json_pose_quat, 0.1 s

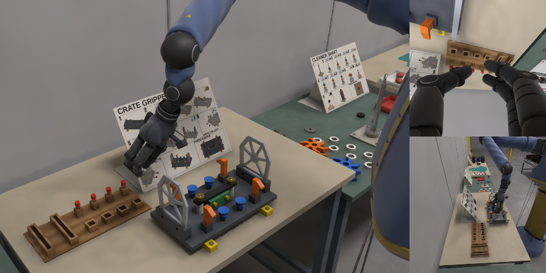R 754 -77 239, 42 5 -91, 24 96 17, 20, tips 0 -22 177, 15 20 178, -15 21 179. Base. Camera 273 826 919, 27 -82 -50, -95 -32 1
{"arm": {"position": [0.754, -0.077, 0.239], "rotation": [0.208, 0.135, 0.967, 0.056], "gripper": 0.020, "thumb": [0.000, -0.022, 0.177], "index": [0.015, 0.020, 0.178], "middle": [-0.015, 0.021, 0.179]}, "base": [0.000, 0.000, 0.000]}

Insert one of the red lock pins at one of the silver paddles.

{"arm": {"position": [0.815, -0.076, 0.216], "rotation": [0.266, 0.066, 0.955, 0.111], "index": [0.015, 0.021, 0.178]}}
